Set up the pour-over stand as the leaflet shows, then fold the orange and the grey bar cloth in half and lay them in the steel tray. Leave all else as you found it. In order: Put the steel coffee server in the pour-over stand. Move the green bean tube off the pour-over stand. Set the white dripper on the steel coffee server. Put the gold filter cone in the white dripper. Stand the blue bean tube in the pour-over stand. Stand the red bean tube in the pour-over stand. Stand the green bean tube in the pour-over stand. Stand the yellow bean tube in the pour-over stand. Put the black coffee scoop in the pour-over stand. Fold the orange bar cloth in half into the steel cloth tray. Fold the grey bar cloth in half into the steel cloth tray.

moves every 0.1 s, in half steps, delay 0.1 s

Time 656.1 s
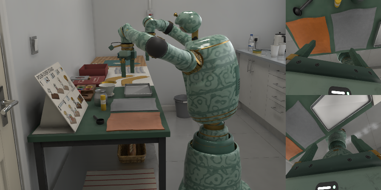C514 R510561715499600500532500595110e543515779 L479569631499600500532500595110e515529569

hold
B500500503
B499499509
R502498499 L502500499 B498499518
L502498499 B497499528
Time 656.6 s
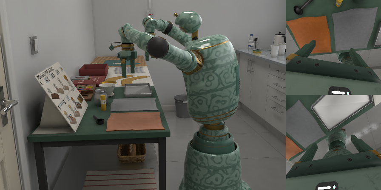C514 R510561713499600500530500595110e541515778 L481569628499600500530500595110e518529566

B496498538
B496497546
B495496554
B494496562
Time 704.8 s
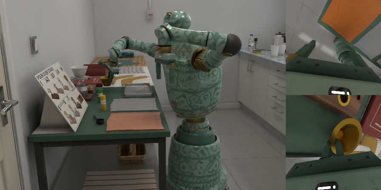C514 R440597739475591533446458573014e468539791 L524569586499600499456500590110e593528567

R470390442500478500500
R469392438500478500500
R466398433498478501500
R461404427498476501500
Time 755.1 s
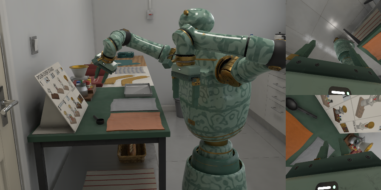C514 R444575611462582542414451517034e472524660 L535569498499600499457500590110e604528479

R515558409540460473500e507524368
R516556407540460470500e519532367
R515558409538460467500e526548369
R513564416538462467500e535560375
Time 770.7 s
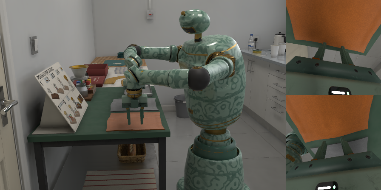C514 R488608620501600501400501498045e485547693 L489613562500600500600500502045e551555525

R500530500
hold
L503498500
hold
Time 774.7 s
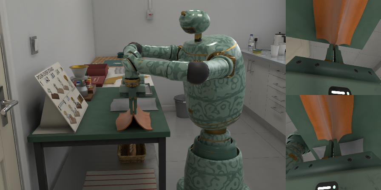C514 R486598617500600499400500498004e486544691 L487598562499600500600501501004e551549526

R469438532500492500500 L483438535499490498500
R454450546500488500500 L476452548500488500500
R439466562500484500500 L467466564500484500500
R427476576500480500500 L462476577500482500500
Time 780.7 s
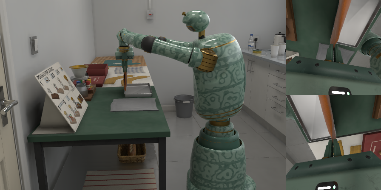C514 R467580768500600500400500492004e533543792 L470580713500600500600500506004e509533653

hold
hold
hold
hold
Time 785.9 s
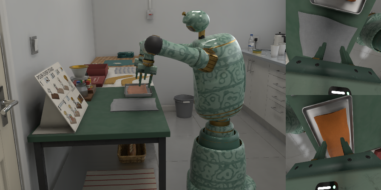C514 R492596725485599500401485497045e531551791 L498597671484599500599516502045e515531599

R473514386499504486500 L464514387499502486500
R473520386498504487500 L463518388499502486500
R476528389499502488500 L461524392499502486500
R477536398499502488500 L462532401499502486500
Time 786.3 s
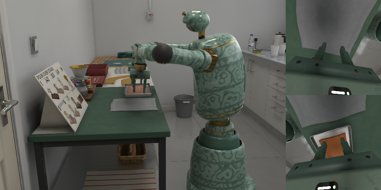C514 R487599704494600500400494499045e524550772 L491600650493600501600507501045e522538585

R482544421498502491500 L469540424499500488500
R489550451 L481548454
R495548479497500500500 L491546482
R499536496 L498534494
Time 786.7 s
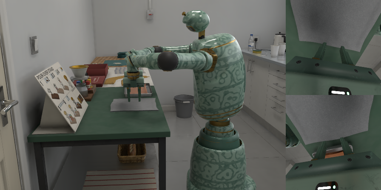C514 R484609690500600501400500500045e521555752 L485609636500600500600500501045e527545578

R500522500 L502520499
hold
hold
hold
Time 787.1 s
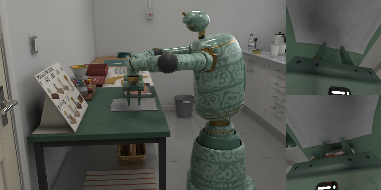C514 R484613689500600500400500500045e522559752 L485613636500600500600500501045e527547577

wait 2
R502506499 L497506502500502500500
R500520497 L492522503500504500500
R500528497 L491530504
R500526497 L494528502
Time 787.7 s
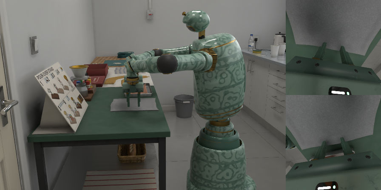C514 R484616689500600500400500500045e522560751 L484616636500600500600500499045e526548578

R502518499501500502500 L500518500
R501512502 L502512499500500500500
R501508502 L502508499
R501508502 L503508500
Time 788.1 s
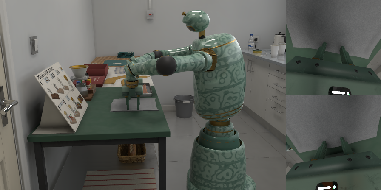C514 R484619689499600500400499500045e522563751 L483619637500600500600500499045e526550579

R502508499502500499490 L502506499500500500490
R502506499500500497490 L502504496499500498490
R502504499499500498490 L502504496499500498490
R501504502500500500490 L502504499500500500490
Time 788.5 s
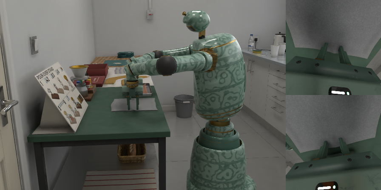C514 R484619689500600500400500500036e522563750 L483619637500600500600500499034e526551579

R501506502500500500490 L502504499500500500490
R500504500500500500490 L502504499499500498490
R500504500500500500490 L502504499499500498490
R501504502502500499491 L500504500500500500491
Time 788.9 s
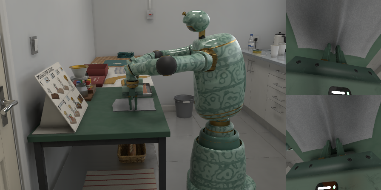C514 R484619689499600500400499500017e522563751 L484619637500600500600500499016e526551579

R501504502502500499491 L500504500500500500492
R500506500 L500504497
hold
hold
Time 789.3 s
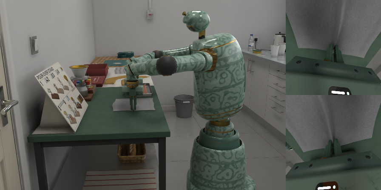C514 R484619689500600500400500500008e522563750 L484619636500600500600500499007e526551579

R500492500 L499492498
R500478500 L499476498
R500450500500500500495 L499450498
R500426500 L502426499500500500495
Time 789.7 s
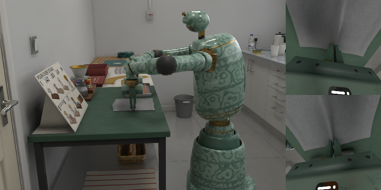C514 R484616689500600501400500500007e522562750 L483616636500600500600500499006e526550578

R501414502 L501414502
R501412502 L500414503
R498416511 L497418510
R497424522 L498424521
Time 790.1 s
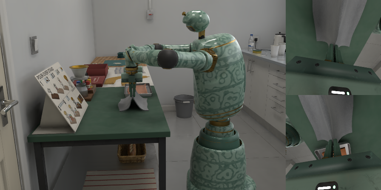C514 R484598689500600500400500500004e521551750 L483598637500600500600500499004e527543578

R492438540 L494438539
R490450557 L491450556500498500500
R485464578500498500500 L487464577
R484474593 L485474591500498500500
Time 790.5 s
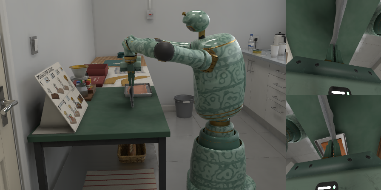C514 R482586698500600500400500500004e522543756 L482586646500600500600500499004e524535584

R483482605 L484482603
R480486609502498499500 L483484609500498500500
R480490611 L482488610e463476599
R480490611502498499500 L482488610501498502500
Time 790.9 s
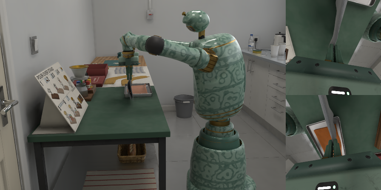C514 R477583720500600500400500498004e525542771 L478582668501600499600499500004e514530602

R481488613 L483488612
R480488611500498500500 L483488612501498502500
R478488613 L481488613501496502500
R482490610503498500500 L482490610
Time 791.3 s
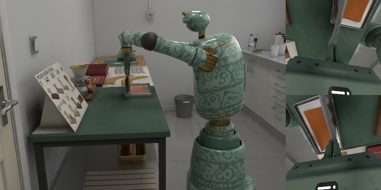C514 R472580746500600500400500497004e530543787 L474579694501600500600499502004e509527630

R483490602503498500500 L485490601
R486490585 L486490585
R489492560 L489492560501498502500
R494496536503498500500 L492496536
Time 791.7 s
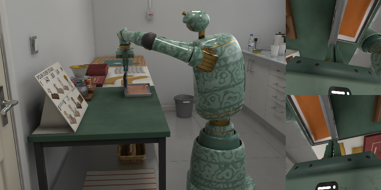C514 R469578764500600500400500496004e533543792 L471578712501600500600499503004e510529651

R497498517 L496498515
hold
R502498499500500500500
R502498499
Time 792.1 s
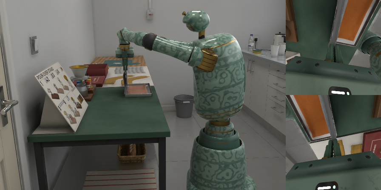C514 R468578767500600501400500495004e533543792 L471578714500600500600500503004e511529654

hold
hold
hold
hold
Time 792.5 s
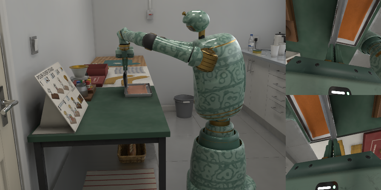C514 R468578767500600501400500495004e533543792 L470578714500600500600500503004e511529654

hold
hold
hold
hold
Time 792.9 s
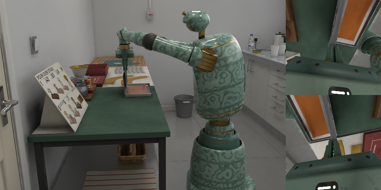C514 R468578767500600501400500495004e533543792 L470578714500600500600500503004e511529654

hold
hold
R503514500 L503516500
R506532498 L507534500
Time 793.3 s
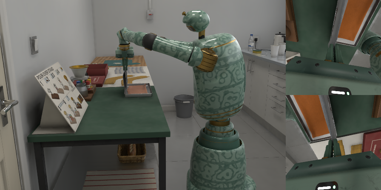C514 R468578766500600501400500495004e533543792 L470578714500600500600500503004e511529654

R517550500500498500500 L517550500
R528558501500498503500 L529558499500498503500
R543558501499500508500 L544558500499498508500
R556554501498500514500e549554563 L556554501499500516500
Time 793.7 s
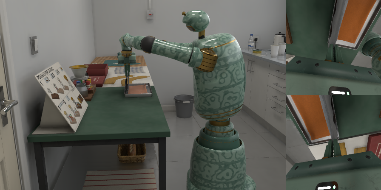C514 R472589767498600501400498495004e535549797 L474589714499600500600501504004e509533650

R561550502499500518500 L560550501500500520500
R561548502498500521500 L560548501500500520500
R558544502499498523500 L560544501498500521500
R557540500498498521500 L557542500498500521500
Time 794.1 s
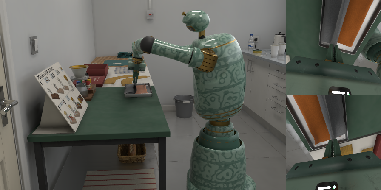C514 R484600767484599500401484495004e547560810 L486600715484599499599516504004e507533645

R553538501499500518500 L553540501500500520500
R548536502500500517500 L547538500500500517500
R541536502501500514500 L540536500498500514500
R533534501498500511500 L533532501498500511500
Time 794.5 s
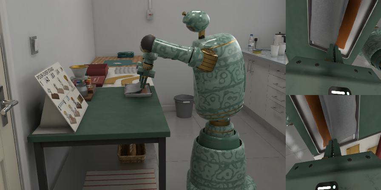C514 R495609767470595500405470495004e562568820 L498609715470595499595530504004e509531648

R523524501499500508500 L523524501500500507500
R514514499499500506500 L513514498499500506500
L507506500
hold
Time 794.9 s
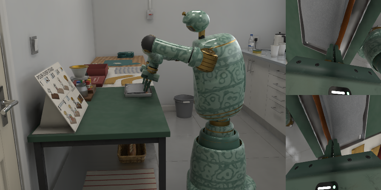C514 R499613767466594499406466495004e566569821 L501613715466594498594534504004e509532650

R501500502
hold
R502498499500500500522 L500498497500500500522
hold
L500500500
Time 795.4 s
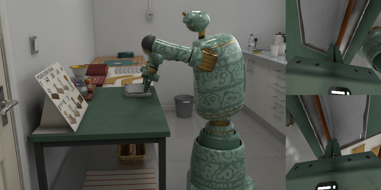C514 R499613768466594499406466495013e566570822 L501613715466594498594534504007e509532651

R500500500
R500498500 L503498500
R503486500 L504486499
R507470500 L504470499
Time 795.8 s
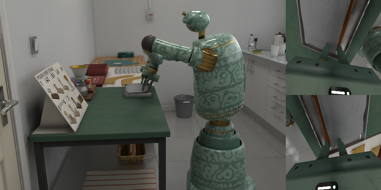C514 R499613768466594499406466495026e566570822 L501613715466594498594534503026e509532651

R510444500 L510444500
R514424499500500497500 L514422499500500497500
R517408500500500493500 L517408500501500492500
R518404501501500484500 L517404500501500487500
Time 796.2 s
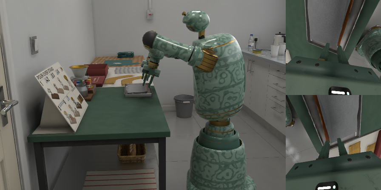C514 R500603768466594499406466495026e566564822 L503603715467594498594533504026e511525649

R517406500500500480500 L517406503501500482500
R517416500502500479500 L516416501500500480500
R513438501501500484500 L513438501500500483500
R507460500500500490500 L508460501500500490500
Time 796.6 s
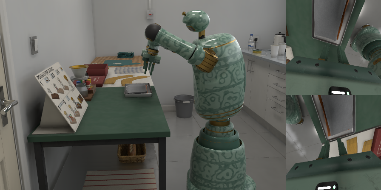C514 R504584768478597499403478495026e562552821 L506584716478597499597522504026e515516645

R504480499501500494500 L504482502501500494500
L502494499
hold
hold
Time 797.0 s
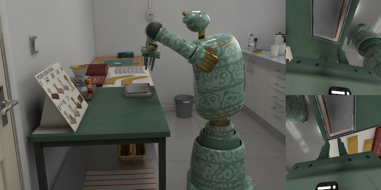C514 R505579768482598500402482495026e560548820 L507579716483599500598517503026e515514644

hold
hold
hold
hold
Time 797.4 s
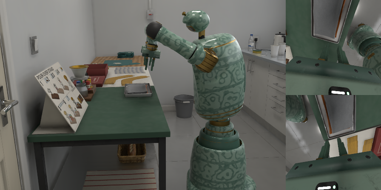C514 R505579768482598500402482495026e560548820 L507579716483599500598517503026e515514644

hold
hold
hold
